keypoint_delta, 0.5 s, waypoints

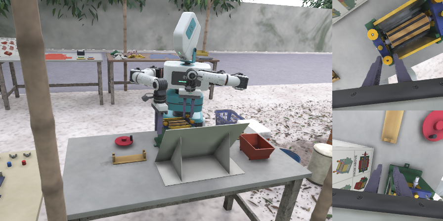R -11 591 1168, 0 100 0, -35 0 94, 32. L 164 576 1362, 0 100 0, -100 0 6, 32. Base. Camera 748, 2 37 93, 100 -5 0

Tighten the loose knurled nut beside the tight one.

R500500500498500504502500496 L500490500516501459484501541 B500500500
